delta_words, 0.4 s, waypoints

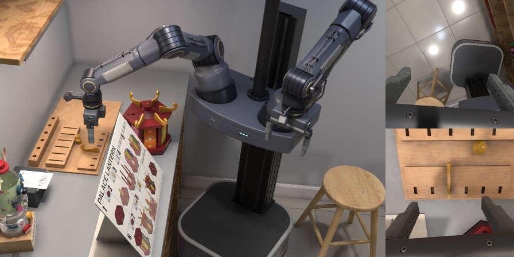R -308 1173 1449, -4 100 1, 0 -1 100, 89. L 334 983 1189, 0 100 0, -82 0 58, 110. Base. Camera 1292, 3 62 79, 100 -5 0

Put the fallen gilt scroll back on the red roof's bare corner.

R right 1 down 36 near 1 cw 4 tipright 2 L right 0 tipaway 0 B500500500
